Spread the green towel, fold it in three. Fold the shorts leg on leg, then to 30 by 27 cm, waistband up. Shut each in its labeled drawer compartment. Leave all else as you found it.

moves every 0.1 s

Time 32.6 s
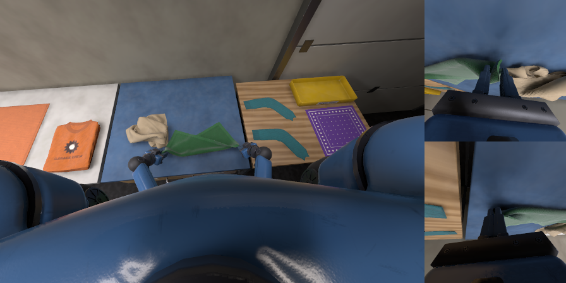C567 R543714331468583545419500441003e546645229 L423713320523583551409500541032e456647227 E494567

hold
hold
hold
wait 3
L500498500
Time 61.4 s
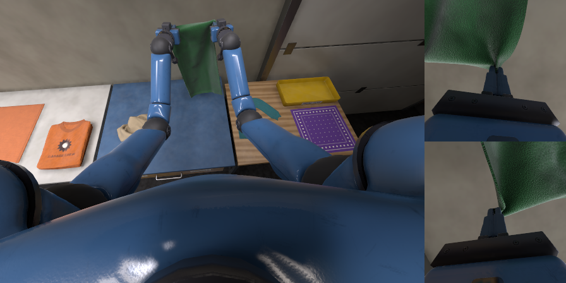C567 R501604449476523594403500475003e534618321 L451604444503523597400500503005e446618312 E494567

hold
hold
hold
hold
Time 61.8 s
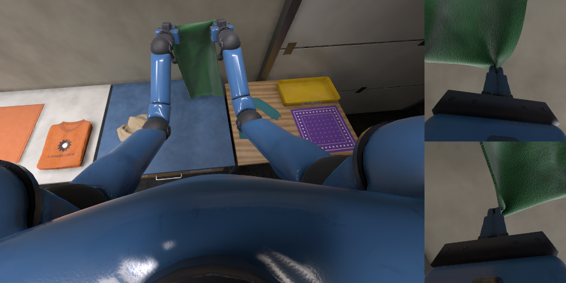C567 R501604449476523594403500475003e534618321 L451604444503523597400500503005e446618311 E494567

R502498499 L501499498
hold
hold
hold
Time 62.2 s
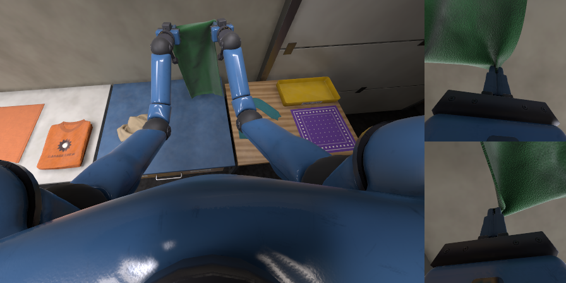C567 R502604449476523594403500475003e534618321 L451604443503523597400500503005e447618311 E494567

hold
hold
hold
R501506494499501500500 L501506495
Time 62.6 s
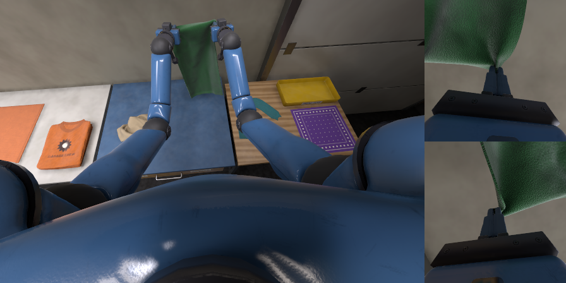C567 R502604449476523594403500475003e535618321 L451604443503523597400500503005e447618311 E494567

R503514488498501500500 L502513489498499500500
R504522482496501499500 L503521482496499501500
R505526478495500499500 L504526477495500501500
R504529475495500499500 L504528475495500500500
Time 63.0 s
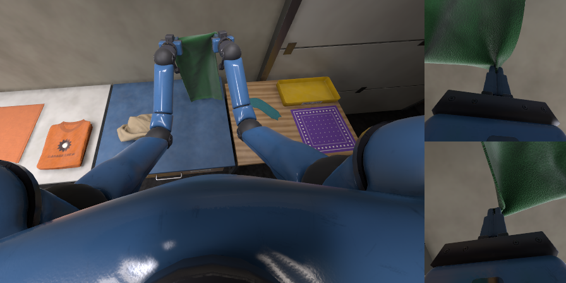C567 R504615441476529593403500475003e536625315 L453615435503529596400500503005e447625305 E494567

R503528473495501499500 L503527474495499500500
R503527473495501499500 L502527473494499501500
R503527473495500499500 L502527472495500501500
R502527472495500499500 L503527472495500500500
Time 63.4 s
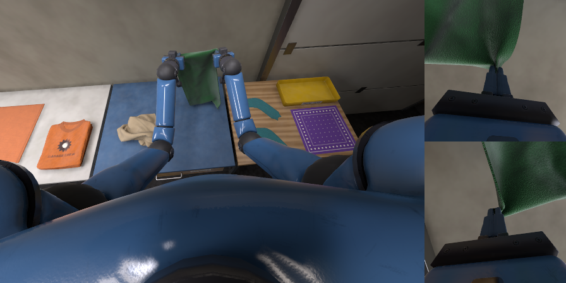C567 R505627428477537590403500475003e538633305 L454627423503537593400500503005e448633295 E494567

R502526471495500499500 L503526472495500500500
R503525471495500499500 L503525471495500500500
R503525472496501499500 L503526471495500500500
R503526472496501499500 L503527472495500500500
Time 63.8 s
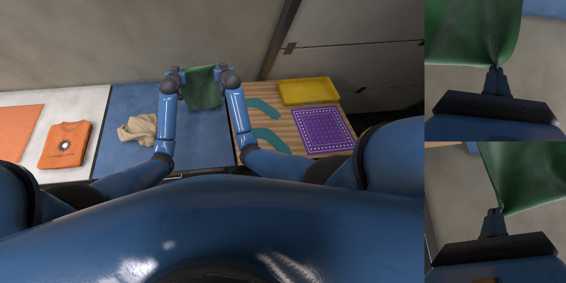C567 R506637417478543588403500476003e540640294 L455637412503543590400500503005e448640284 E494567

R503527472496500499500 L503527472496499500500
R503527472496500499500 L503527472496499501500
R503526473496500499500 L503526473496500501500
R503527473496500499500 L503526473496500500500
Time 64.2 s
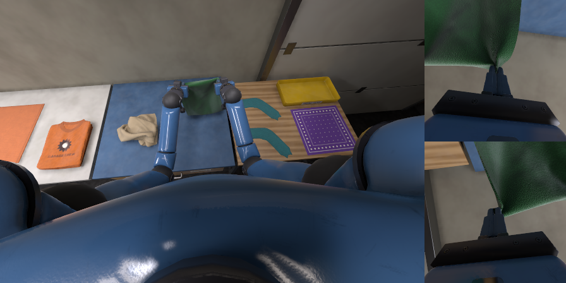C567 R507649405479548585403500476003e543645282 L457649399502548588400500503005e447645272 E494567

R502527473496500499500 L502527473496500500500
R502527473496500499500 L502527473496500500500
R503527473496501499500 L503527473496500500500
R503527473496501499500 L503527473496500500500
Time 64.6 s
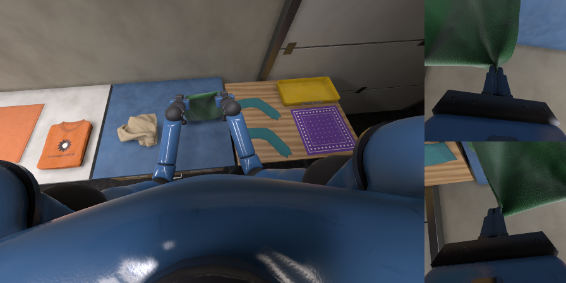C567 R509662393480554582403500476003e546648271 L458662387503554584400500503005e447648260 E494567

R503527473496500499500 L503528473496500500500
R503527473496500499500 L503527473496500500500
R503527472496500499500 L502527473496499500500
R503527472496500499500 L502527473496499500500
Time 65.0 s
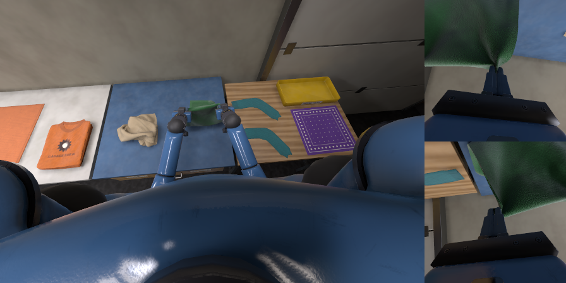C567 R510676379480560578403500476003e549649260 L460676374502559581400500502005e445649249 E494567

R503527473496500499500 L503526472495500501500
R503526473496500499500 L503526472495500501500
R503526472496501499500 L503527473496500500500
R502526472496501499500 L503527472496500500500
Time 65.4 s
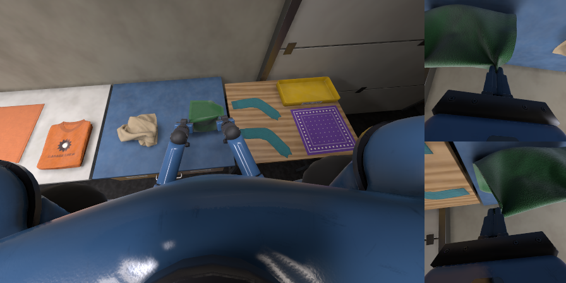C567 R511687367482564574403500476003e553649251 L461688361502564576400500503005e443649239 E494567

R502526472496500499500 L502526471496500500500
R503526472497500500500 L502526472497500500500
R503526472498500500500 L503525472498500500500
R503525472498500499500 L503525472498500500500
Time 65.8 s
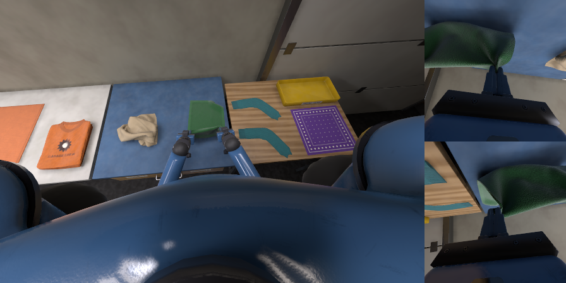C567 R513699354482568571403500476003e558648242 L463699349502568574400500503005e441648230 E494567

R503525471498500499500 L503525472497500500500
R503525471498500500500 L503525472
R503525471498500500500 L503525471498500500500
R503524472498500500500 L503525471498500500500
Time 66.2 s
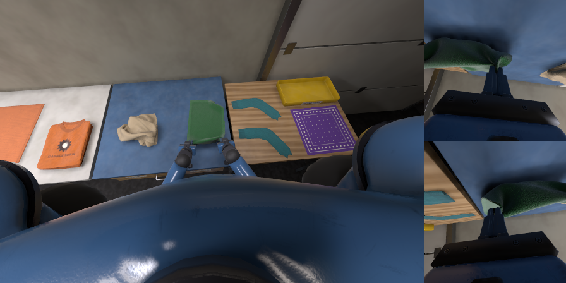C567 R514711341483570569403500476003e563647235 L464710336502570572400500503005e437647223 E494567

R503524471497500500500 L503525471497499500500
R503525471497500499500 L503525471
R503525471 L503524471498500500500
R503524471498500500500 L503524471498500500500
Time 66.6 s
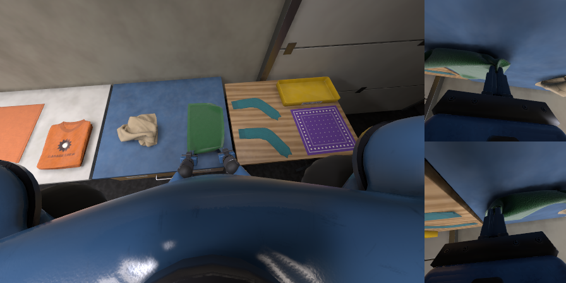C567 R515722328483572567403500476003e569645232 L466722323502572569400500502005e432645218 E494567

R502523472498500500500 L503523472497500500500
R502519477498501499500 L502519477
R502513484 L501513484
R501507492499500500500 L501507491499500500500
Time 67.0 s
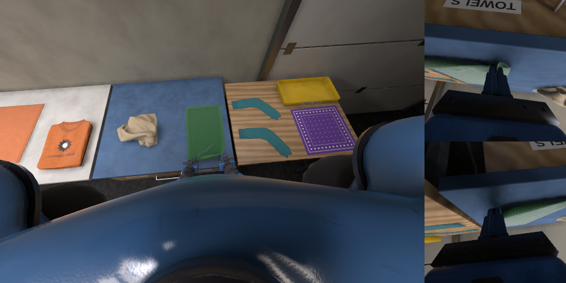C567 R516729320484574566403500476003e574644233 L466729315502573568400500503005e427644218 E494567

hold
hold
hold
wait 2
R499500500
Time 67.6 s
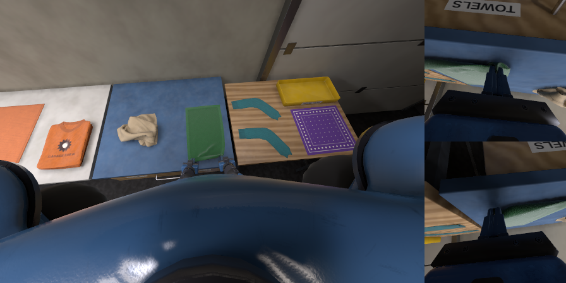C567 R516729319484574565403500476003e574644232 L467729314502574567400500503005e427644218 E494567

hold
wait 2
R500500501500500500531 L500500500500500500530
hold
hold
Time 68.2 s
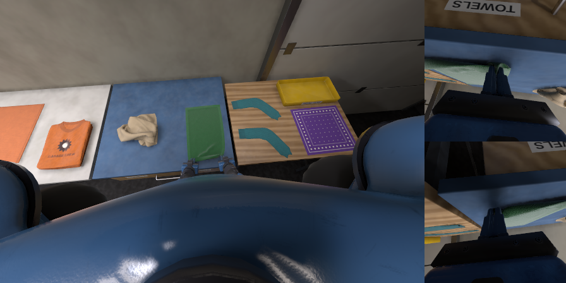C567 R516729319484574565403500476003e573644233 L467729314502574567400500503007e427644218 E494567

hold
L500500500
hold
hold
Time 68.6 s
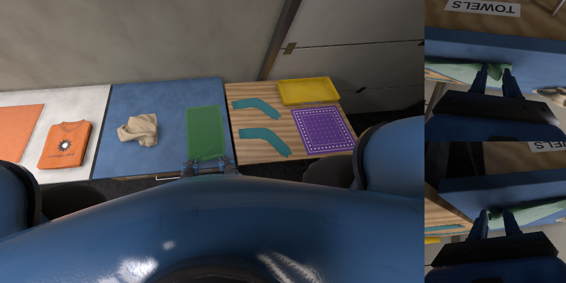C567 R516729319484574565403500476034e574644233 L467729314502574567400500503035e427644218 E494567

hold
R501500497498500500500 L499500497499500500500
R503500491496500499500 L499500491496500500500
R507499485494500498500 L498500484493500500500
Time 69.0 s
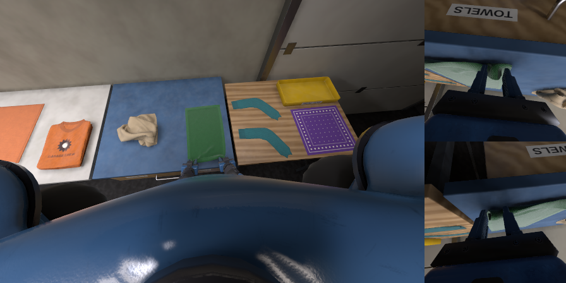C567 R517729316485577562403500476034e574643232 L466729311502577564400500503035e426644217 E494567

R509498481492500498500 L496499479491500500500
R510497482490500498500 L494497479490500500500
R510495486489501498500 L493495484489499500500
R511492490490502498500 L492492489489498500500
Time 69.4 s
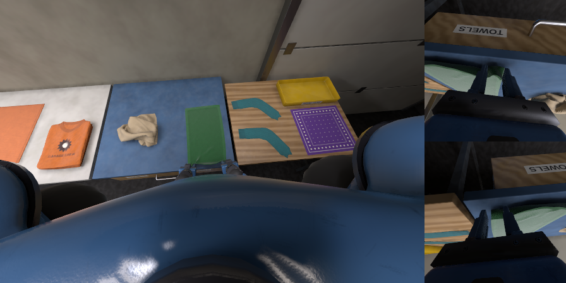C567 R522727310488586550403500477034e577641228 L463728303501586551400500502035e425642212 E494567

R512486494491502498500 L491487492490498500500
R511482496491502498500 L490482493491498500500
R509481496491503498500 L491480494491497500500
R507481498492503498500 L494480496492497500500
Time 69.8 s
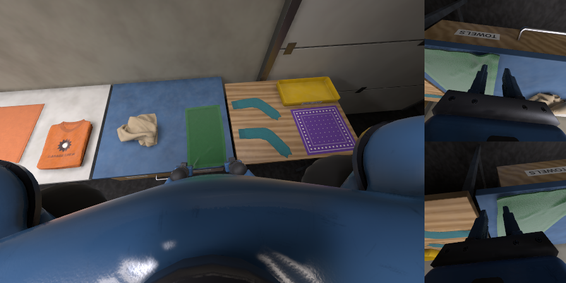C567 R526720307492592538402500480034e574640223 L460720300500592539400501498035e428641208 E494567

R504481500493502498500 L497481500493498500500
R502482503494502499500 L498483503494498500500
R501483506495503499500 L497483506495497500500
R501483508495503499500 L497483508495497500500
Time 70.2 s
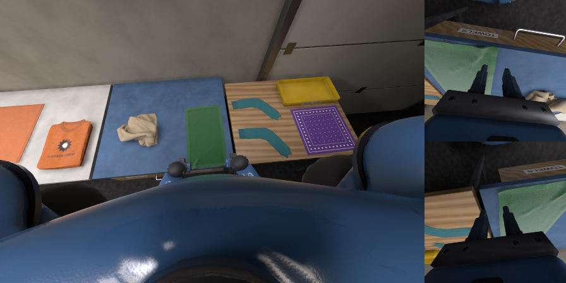C567 R527711309495595530401500484034e570641223 L458712301499595530400501494035e431642209 E494567

R500482510495503499500 L498483510495497500500
R500482513495503499500 L498483512495498500500
R499483515495502499500 L498482515495498500500
R499486514496502499500 L498485514496497500500
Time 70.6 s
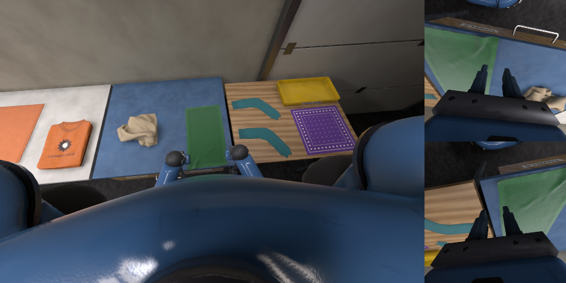C567 R527704315497597523401500488034e564645229 L457704307498597523400501490035e436645215 E494567

R500489512497502500500 L498489511497498500500
R500493508498501500500 L499493507498499500500
R499496503 L500496503
L500499500
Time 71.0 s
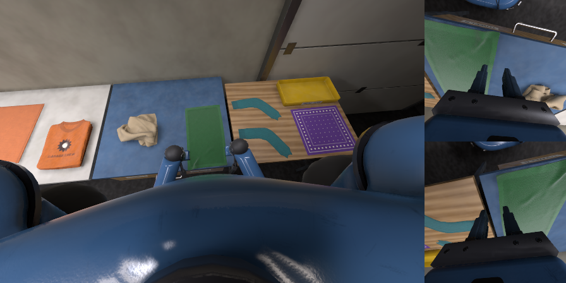C567 R527701317498598520401500489034e561646233 L457701309498598521401500489035e438646219 E494567

R500500499
hold
hold
L500500501
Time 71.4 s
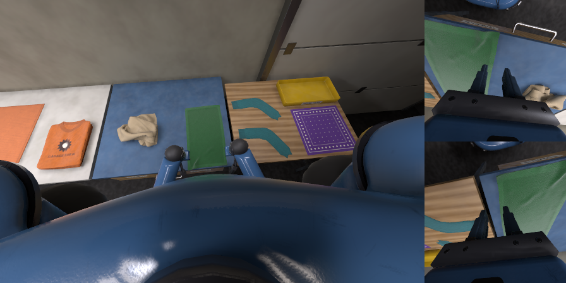C567 R527701317498598521401500489034e562646233 L457701310498598521401500489035e438646220 E494567

L500501501
L500501501
hold
hold
R497503498500500500506 L502503498500500500505
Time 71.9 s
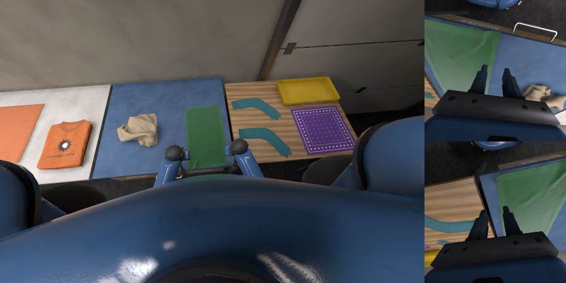C567 R527701317498598521401500489034e562646233 L457702310498598521401500489035e438646220 E494567

R492507495 L505506495
R488511493501500500500 L508511493
R487514492 L510514491501500501500
R487517492501500500500 L510516491
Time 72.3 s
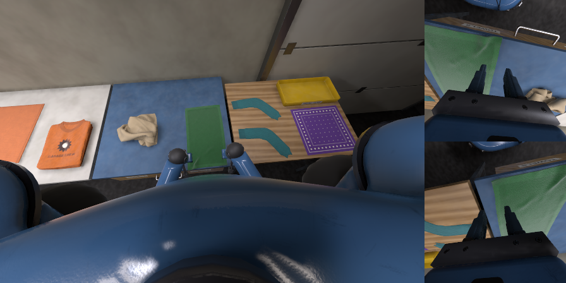C567 R522706315498598521401500489040e564646233 L460706307497598522401500489040e436646219 E494567

R488517492 L509517492
R490517494501500500500 L508517494501500500500
R491518496 L507517496
R493518497501500501500 L505517497501500499500
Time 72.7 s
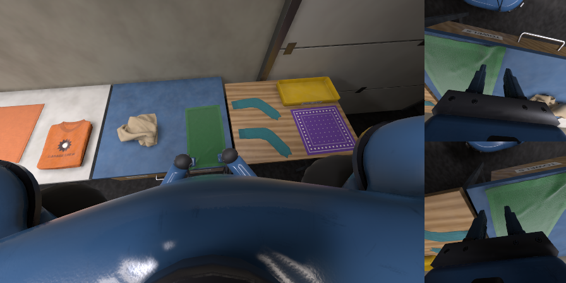C567 R517714312498597523401501489040e566646235 L464714304497597523401499489040e433646219 E494567

R496518498 L503518498
R498519498 L501519499501500500500
R499519499 L501519500
R500520501 L501520501
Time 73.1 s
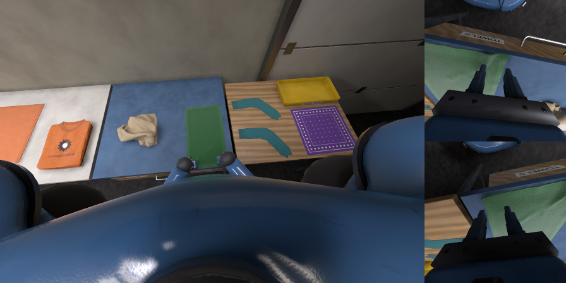C567 R516722311498597523401500489040e566646237 L465722304497597524401500489040e433646220 E494567

R500520501 L500520501
R500517501 L500517501
R500512501 L500512501
R500506500 L500505500
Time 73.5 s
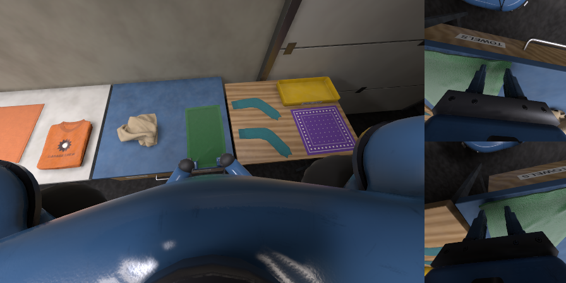C567 R516730311497597523401500489040e564647238 L465730304497597524401500489040e434647222 E494567

R500501500
L500500500
L500500500
hold
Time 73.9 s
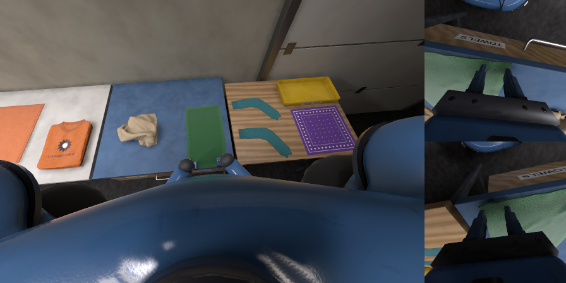C567 R516731312497597524401500489040e564647239 L465731304497597524401500489040e434647222 E494567

R500501500 L500501500
hold
R500501500 L500502501
L500502501
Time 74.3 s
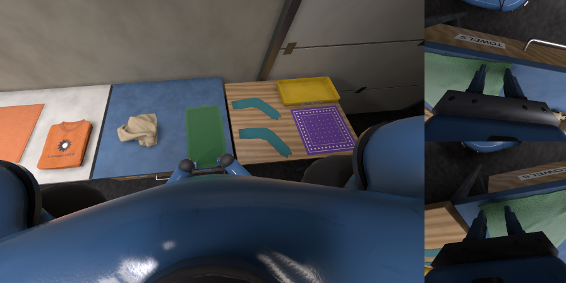C567 R516731312497597523401500489040e564647239 L465732305497597524401500489040e435647222 E494567

L500502500
R500501501 L500502500
hold
R499500500500500500492 L500501500500500500493
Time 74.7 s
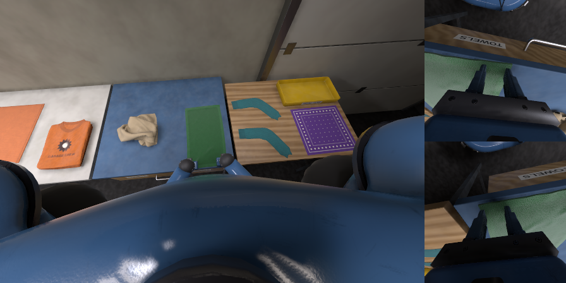C567 R516732312497597523401500489040e564647239 L465732305497597524401500489040e435647223 E494567

R498501500 L501501500
R497501500501500500490 L502501501500500500490
R497501500 L503501501
R497501500500500500490 L504501500
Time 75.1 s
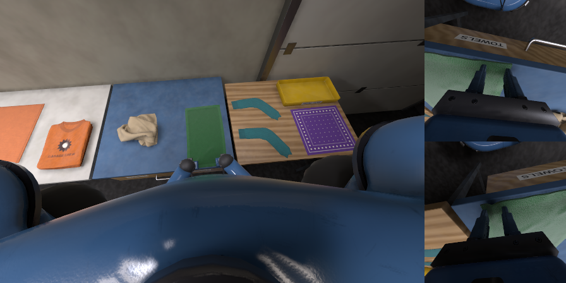C567 R515732312497597524401500489024e564647240 L466732305497597524401500489039e435647223 E494567

R497501500499500500490 L504502500
R497501500499500500495 L503502500499500500490
R497501500500500500500 L503502500499500500490
R496502500500500500490 L503502501500500500490
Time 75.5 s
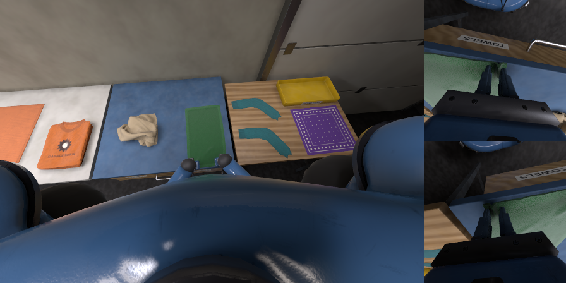C567 R514732312497597524401500489020e563648241 L467732305497597523401500489020e435647225 E494567

R495501500500500500490 L504502501500500500490
R495501499500500500490 L505502501500500500493
R497502500500500500495 L503502500500500500495
R499502501500500500495 L501503500
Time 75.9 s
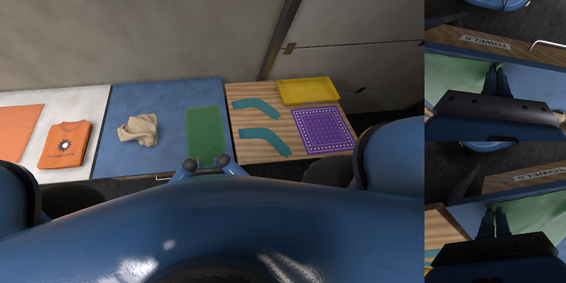C567 R512732312498597524401500489011e563648242 L469732306497597524401499489006e435647226 E494567

R500501500500500500495
R500502500
L500503500500500500490
hold
